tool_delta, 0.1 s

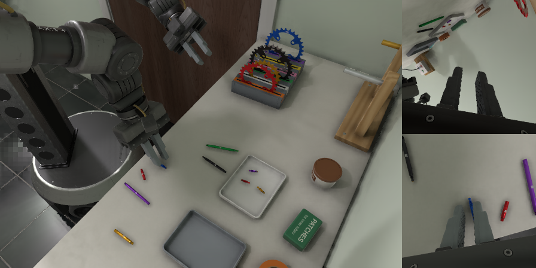R -112 568 393, 30 92 -26, -66 0 -75, 13. L -10 453 618, 48 17 -86, 67 -70 24, 20. Camera 594, -2 78 63, 100 3 0

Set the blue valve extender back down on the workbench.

R536486489503508496500 L500500500500500500500
